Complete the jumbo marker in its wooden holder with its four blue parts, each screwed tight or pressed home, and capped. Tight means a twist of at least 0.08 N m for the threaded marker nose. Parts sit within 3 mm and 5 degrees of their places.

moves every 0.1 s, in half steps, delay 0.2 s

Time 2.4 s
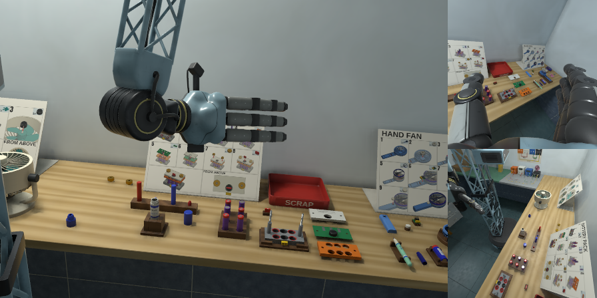C520 R516561447567522571574476437152t500408676i530590678m500590678r470590678e475435432

hold
Ri500503499r500503499
Ri500513494r500513494
Ri500520490r500520490
Ri500527483r500527483
Ri500521485r500521485
Ri500514489r500514489
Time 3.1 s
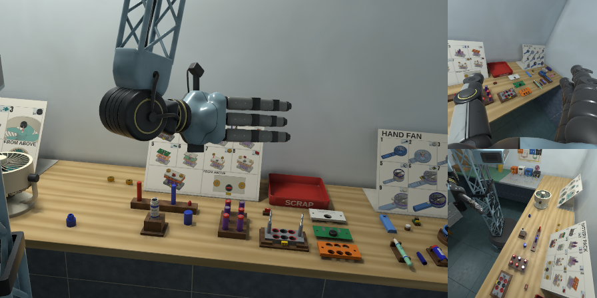C520 R516561447567522571574476437152t500407676i530610668m500590678r470610668e474435432

Ri500507494r500507494
hold
hold
R496496513487496493500t500504500m500497500
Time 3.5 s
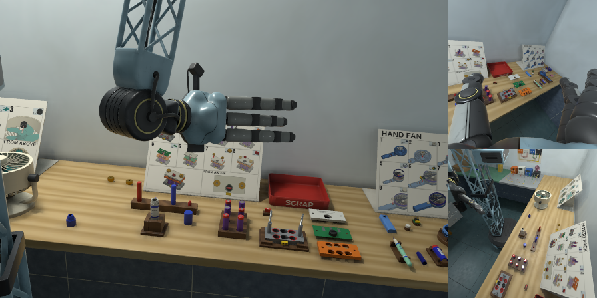C520 R516561447567522571574476437152t500407676i530624657m500590678r470624657e474435432

R491492533468492481500t500507500m500493500
R484488556448486471500t500510500m500490500e444446552
R478488567435480464500t500510499m500490499e430422522
R478482567431476463500t500509499m500490499e421408494
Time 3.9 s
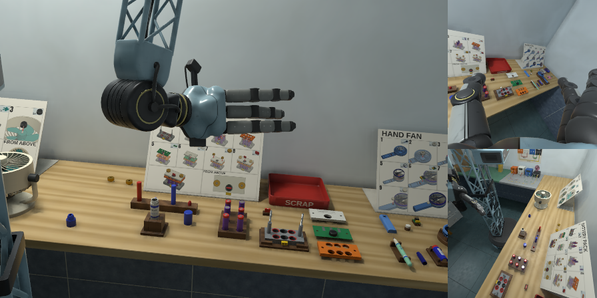C520 R514560453566529569573456448145t500415676i530625657m500583679r470625657e469429439

R478482567431472466500t500508500m500490500e419410482
R478484570431470466500t500507500m500490500e420416480
R479486570434468468500t500506500m500489500e424428482
R481486564440466471500t500507500m500489500e431440483
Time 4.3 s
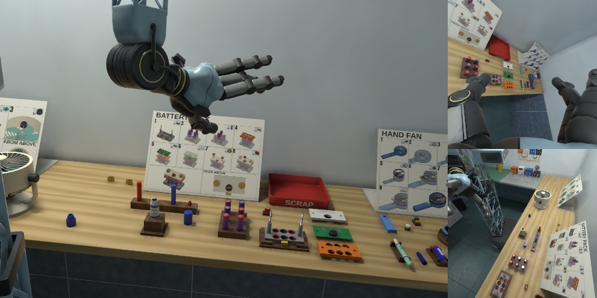C520 R510557467563544564562422493122t500425676i530625657m500570678r470625657e453412437

R482484560442466474500t500507500m500489500e436448490
R482486560444466475500t500508499m500489500e434456512
R481486562445462477500t500509499m500489500e428462537
R481488564444458478500t500509500m500489500e431468537
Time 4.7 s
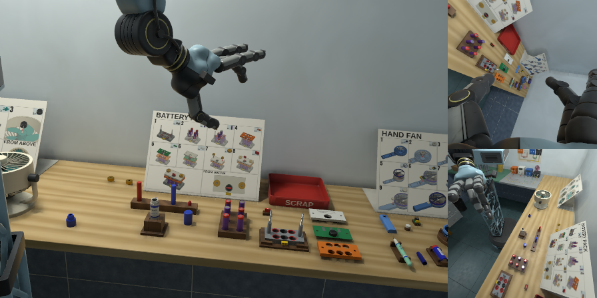C520 R507555479559558557541418540100t500433676i530625657m500556678r470625657e440402436

R484486564444458478500t500509500m500489500e436472528
R484486564444456478500t500509500m500488500e441476525
R483486566445454479500t500509500m500488500e450480519
R484486559453456483500t500509500m500488500
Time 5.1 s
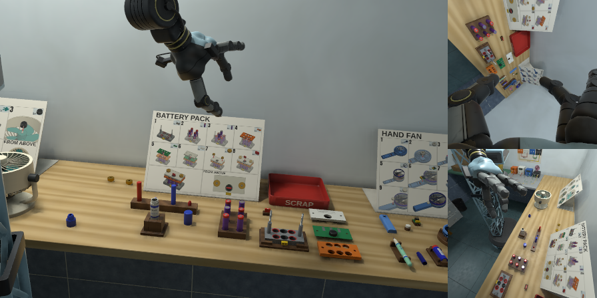C520 R503553492552570549510438578077t500443676i530625657m500543678r470625657e427396443

R486490547463464487500t500510500m500488500
R493494529477476492500t500511500m500495500
Rt500512500m500495500
Rt500512500
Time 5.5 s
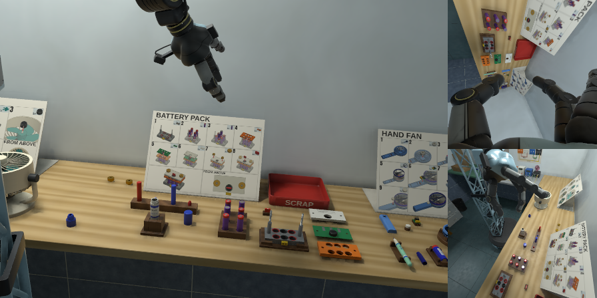C520 R500551503548577542483462591053t500453676i530625657m500529678r470625657e420394448

R500500497t500512500
Rt500504500
Rt500506498i500497502m500489497r500497502
Rt500501500i500500501m500499500r500500501
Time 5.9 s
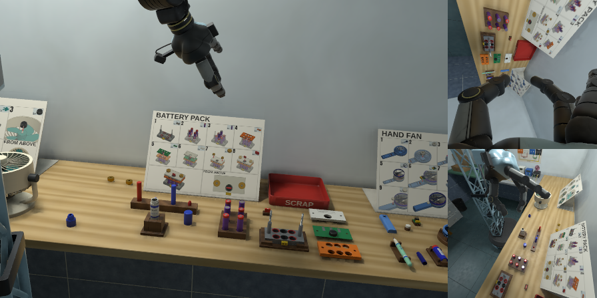C520 R500551503547578542482462591038t500466676i530625657m500527678r470625657e420394448

R499498501t500504500m500502500r500501499
R493496507494496500500t500503501i500502499
R486494517490490499500t500501500m500499500r500501500e490496499
R477492531483482498500t500508498i500495504m500486496r500496504e484494499
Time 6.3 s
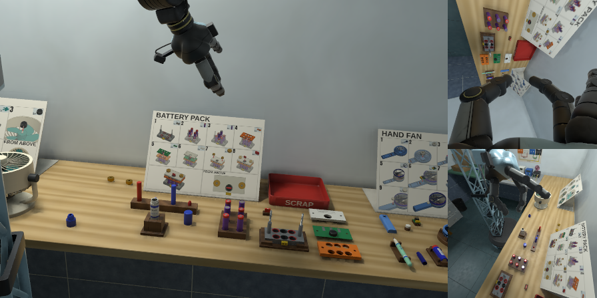C520 R500550503547578541482463591033t500469676i530625657m500525677r470624657e419394448

R469488539480478498500t500502500i500499500m500501501r500500501e477492501
R458482548476472499500i500501499e470490502
R447478551473468500500m500508502e468488503
R440476553473464500500
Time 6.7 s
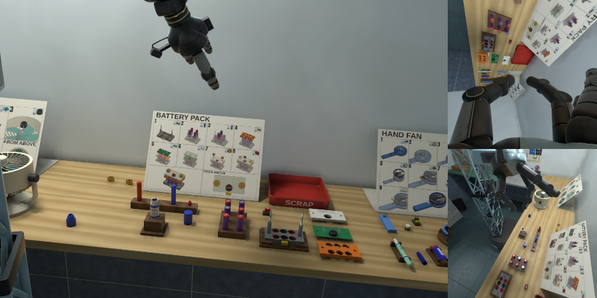C520 R494548510542583537467476591028t500472675i530623658m500523678r470624658e415392448

R433476552473464500500e467488500
R432472549475464501500e466490498
R431472545477466504500e470490497
R436476536482470505500e479492497
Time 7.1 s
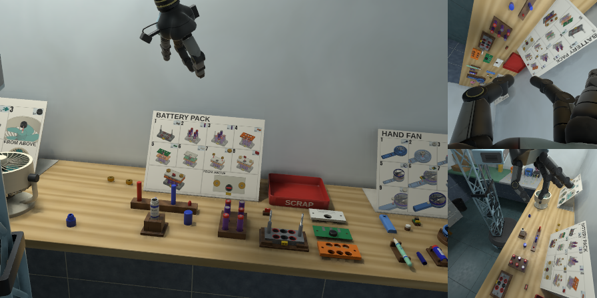C520 R480543521534589530444493583031t500471676i530625657m500526678r470623658e407390449

R450480527485474505500e483494498
R463486520490482505500
R479492511494490503500
hold
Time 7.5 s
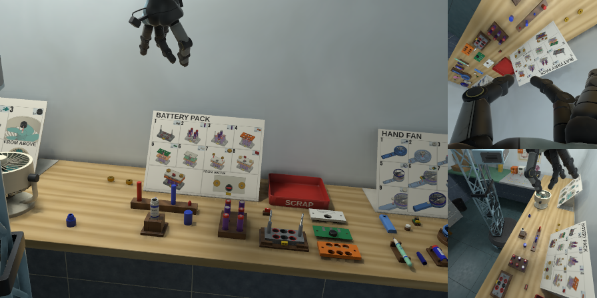C520 R469539527526593525430500571032t500471676i530625657m500526678r470623658e403388448

hold
hold
R500502500
R500508500e499508501
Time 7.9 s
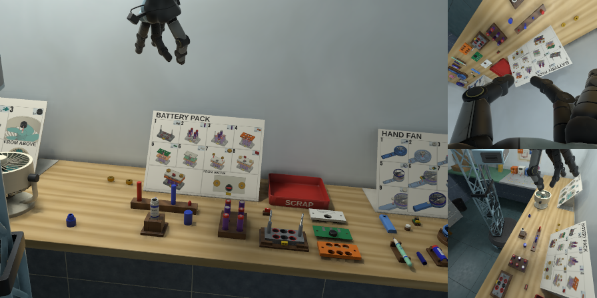C520 R468538528525594525429501570032t500471676i530625657m500526678r470623658e403388448

R500516500e499516501
R500524500e499524499
R500528500e499530499
R500536500e499538499
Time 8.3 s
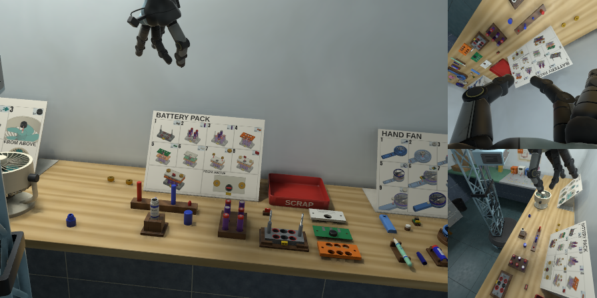C520 R468542528525594525429500570032t500471676i530625657m500526678r470623658e403391448

R500542500e500542500
R500550500e503546503
R500556500e504548507
R499554499e503548506
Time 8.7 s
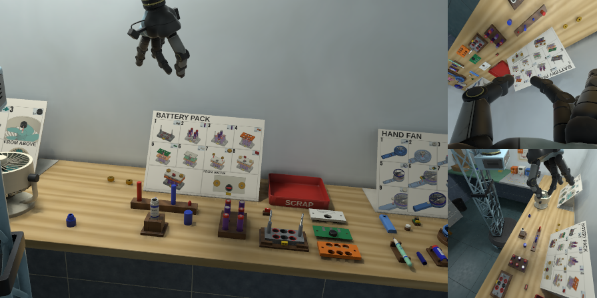C520 R468550528525594525429500570032t500471676i530625657m500526678r470623658e403400448

R499546499e500544500
R500540500e499542499
R500540500e499542499
R500544500e500544500
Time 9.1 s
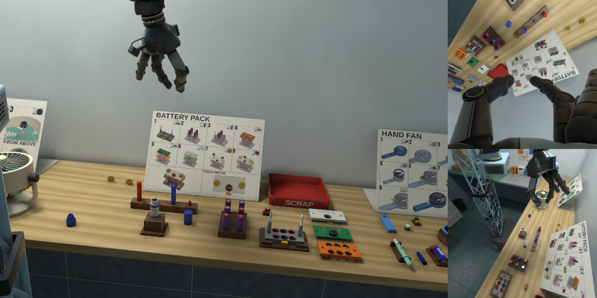C520 R468561528525594525429500570032t500471676i530625657m500526678r470623658e404409449

R500546500e500544500
R499542499e499544499
R500542500e499544499
R500544500e500544500
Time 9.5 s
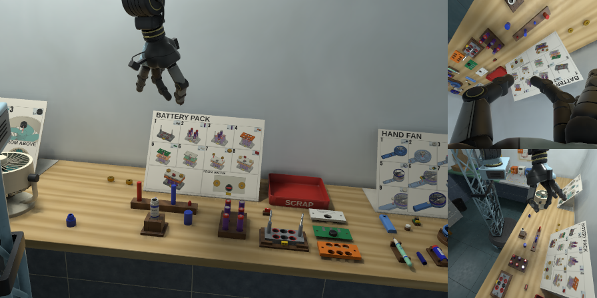C520 R468570528525594525429500570032t500471676i530625657m500526678r470623658e404418449

R500546500e501544501
R500542500e500542500
R500540500e499542499
R500544500e500544500
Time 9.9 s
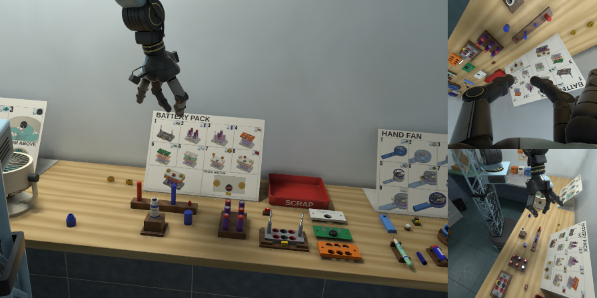C520 R468579528525594525429500570032t500471676i530625657m500526678r470623658e404427449

R500544500e500544500
R500542500e499542499
R499540499e499542499
R499544499e500544500
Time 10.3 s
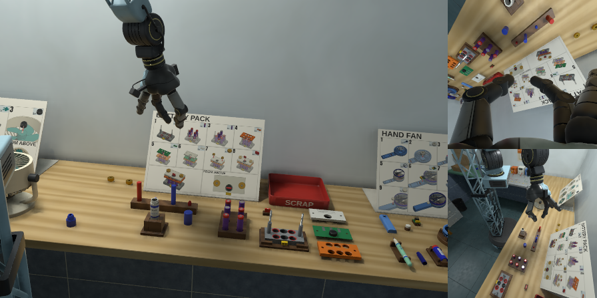C520 R468588528525594525429500570032t500471676i530625657m500526678r470623658e404436449

R500544500e500544500
R500544500e500544500
R500542500e499542499
R500544500e500544500
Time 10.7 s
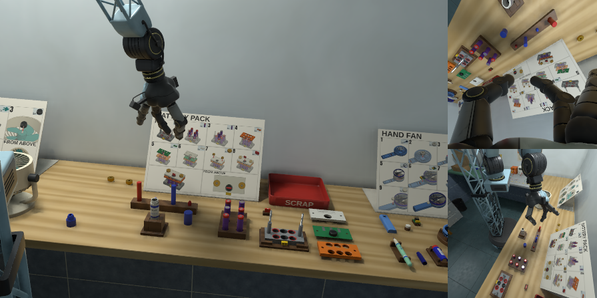C520 R468597528525594525429500570032t500471676i530625657m500526678r470623658e404445449

R500544500e500544500
R500544500e501544499
R500542500e500544497
R500544500e499544499
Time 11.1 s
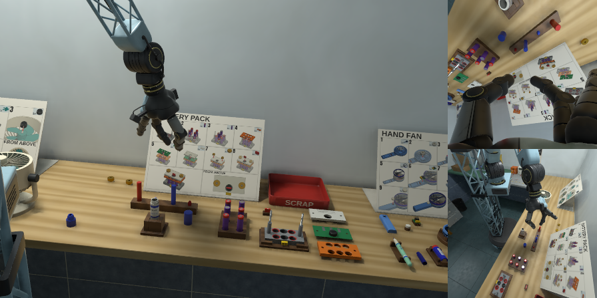C520 R468606528525594525429500570032t500471676i530625657m500526678r470623658e404454449

R500544500e499544499
R499546499e500544500
R500544500e500544500
R500544500e500544500
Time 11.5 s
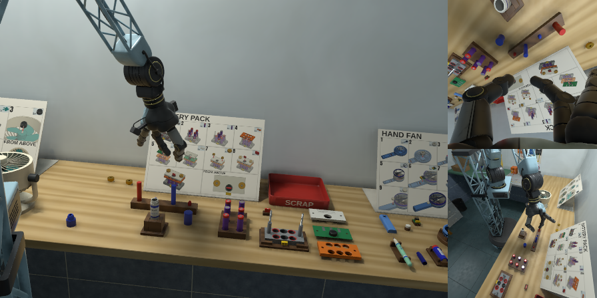C520 R468615528525594525429500570032t500471676i530625657m500526678r470623658e404464449

R500544500e500544500
R499540499e499542499
R500534500e497540494
R500526500e496536493
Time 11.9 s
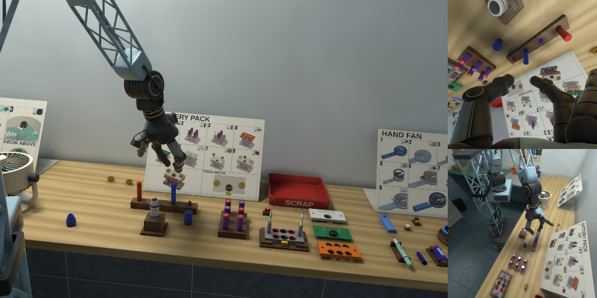C520 R468624528525594525429500570032t500471676i530625657m500526678r470623658e403473449

R500520500e497526494
R499512501e499512499
hold
R500502500
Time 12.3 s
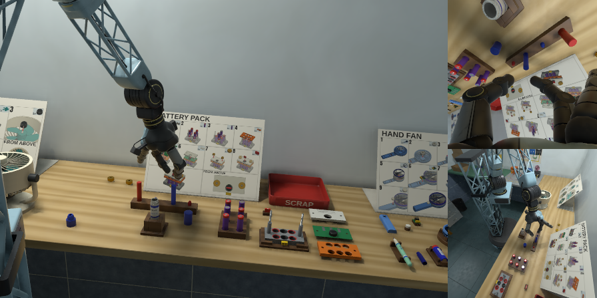C520 R468628528525594525429500570032t500471676i530625657m500526678r470623658e403478448

hold
hold
R500512506
R502526510t500501500m500498500
R503540514t500506499i500496503m500491498r500499501
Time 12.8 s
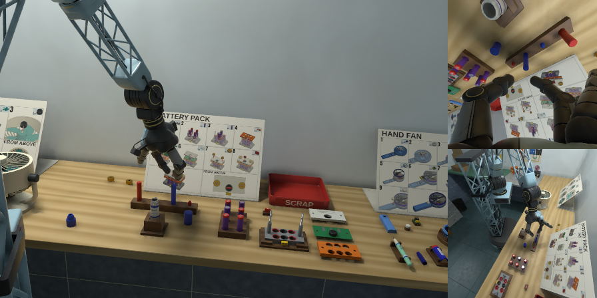C520 R468629528525594525429500570032t500471676i530625657m500526678r470623658e403478449

R502546515t500501500i500499500m500499500r500501499
R500546511t500506499i500498502m500493498r500499500
R502540507t500499501i500503498m500503501r500502498
R500526503r500504496
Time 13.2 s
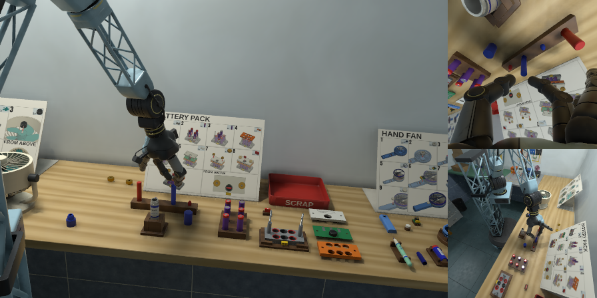C520 R469638531525594525429500570024t500475675i530623658m500522677r470622660e407482456

R500514500r500503497
R500506500r500505496
Rt500499500
hold
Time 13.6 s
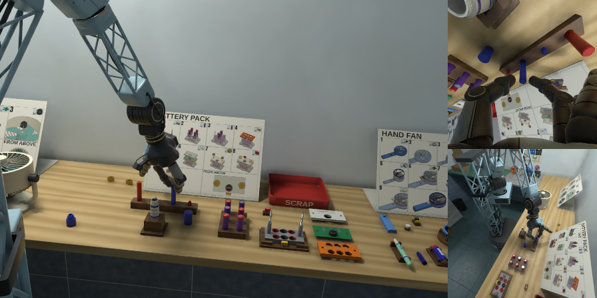C520 R469642531525594525429500570027t500474676i530625657m500524678r470620661e408484459

hold
Rt500505500m500497500r500502498
Rt500508500m500493500
Rt500511500m500490500
R500500500500498500500t500506500m500495500r500502498
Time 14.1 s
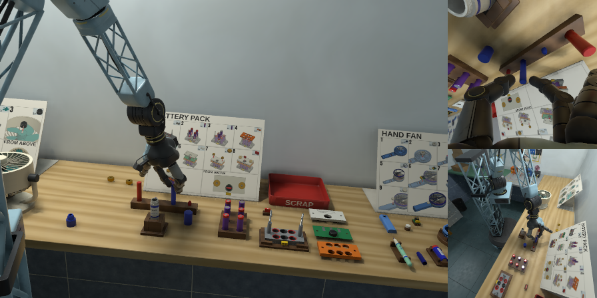C520 R469642531525594525429500570024t500475676i530625657m500523678r470623658e408484459

Rt500505500m500495500
Rt500503499i500499501m500495498r500501499
Rt500506497i500496504m500489495r500498501
Rt500509495i500492507m500484493r500494505
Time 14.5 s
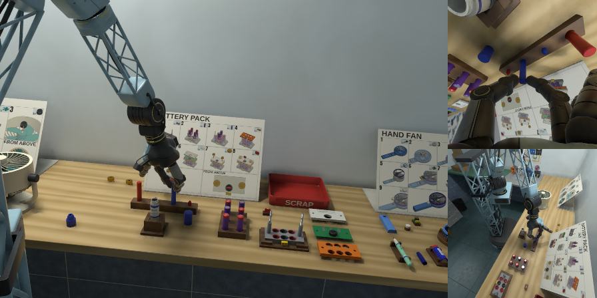C520 R469642531525594525428500569012t500482677i530625657m500517679r470622659e409484459

R499490499i500491507m500485494r500492506
R499476499500502500500t500510496i500492507r500494505
R497452494i500492506r500496503
R495434487500500500500i500492505r500498501
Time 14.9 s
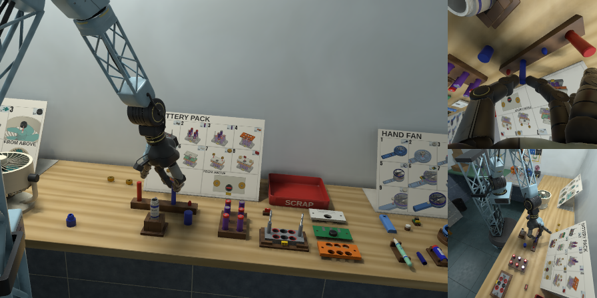C520 R469641531525594525428500570010t500482675i530616664m500516678r470612668e408483457

R490418469i500492505m500485494
R484412447500498500500
R476418426500496500500i500493504r500496502
R473430409r500495503
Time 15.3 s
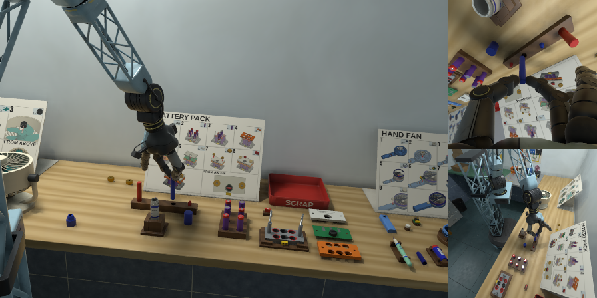C520 R467626527525593525428500570010t500483675i530607671m500516678r470608670e400476443

R469448401499498501500i500494503r500494503
R468462402499498501500i500496502r500495503
R474478422
R482490445497498500500i500497501r500496502
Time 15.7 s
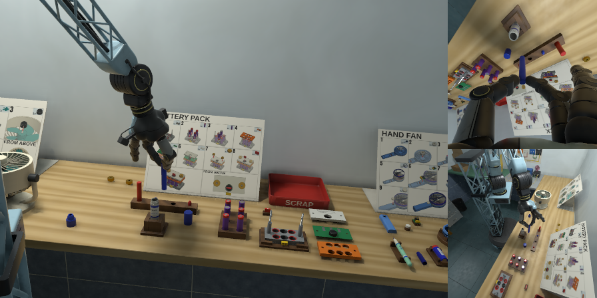C520 R461613509525593526427500568010t500483675i530600674m500516678r470603673e387469423

R492500473
R497502489i500497501
hold
Rt500509497r500498500
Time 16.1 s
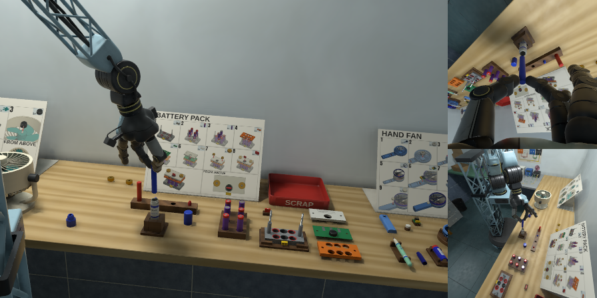C520 R458611499525593526426501567010t500483675i530596676m500516678r470598675e382468418

hold
Rr500497501
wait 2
R501506501501500501500
R503514503503500503500
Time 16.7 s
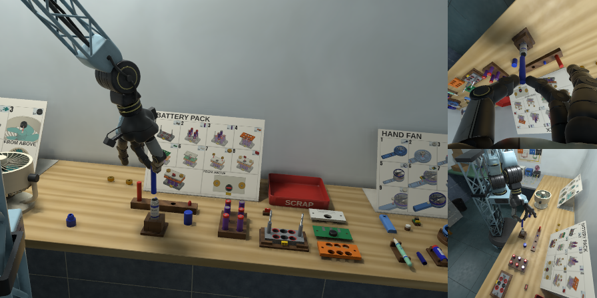C520 R458611499524594526426501567010t500483676i530595676m500516678r470594676e382468418

R504522504504500501500
R503524503
R501524501503500500500
R501522501501500501500
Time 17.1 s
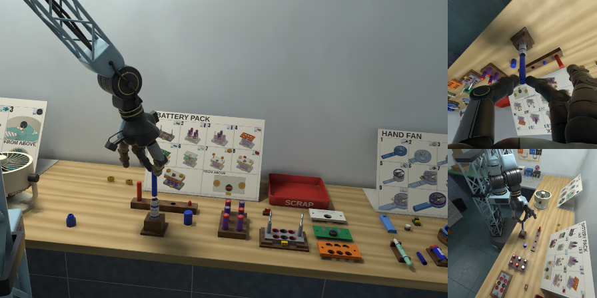C520 R459615499523593528426499567010t500483676i530595676m500516678r470594676e385469421

R500516500
R500510500
hold
hold
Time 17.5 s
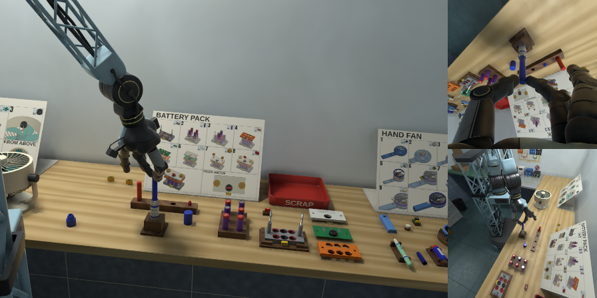C520 R459618500523593528426498567010t500483676i530595676m500516678r470594676e387469423

hold
R499516499
R500534500
R500552500
